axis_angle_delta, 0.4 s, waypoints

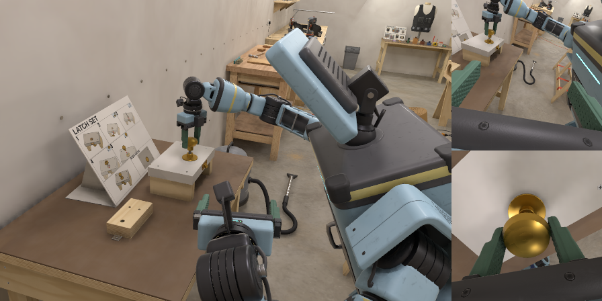R 545 -475 174, 1 1 -100, -56 -83 -1, 52. L 358 211 365, -3 -99 -12, -100 3 3, 110. Camera 370 772 724, 3 -91 -41, -99 -7 7

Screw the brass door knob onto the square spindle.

right position: 0.0 0.0 -0.8; rotation: -0.07 0.01 -1.00 0.4; gripper: 4.4
left position: 0.0 0.0 0.0; rotation: -0.07 -0.01 1.00 0.1
